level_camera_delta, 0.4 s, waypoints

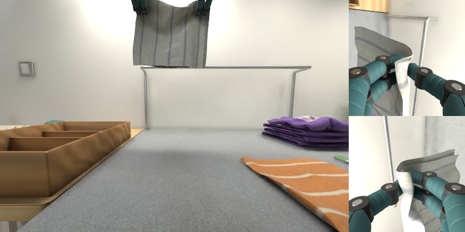R 86 -303 423, -1 65 76, 1 76 -65, 0, tips 0 -7 144, 12 8 146, -12 9 146. L -102 -304 420, -1 64 77, -2 -77 64, 0, tips 0 6 143, 12 -10 146, -12 -9 146. Base. Head 0 5. Camera 927, 0 9 100, 100 0 0

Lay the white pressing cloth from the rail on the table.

R500500500501500500501t500512494i500491496m500489495 L500500499501500500501t500490495i500510496m500509496 B489512477 E500500
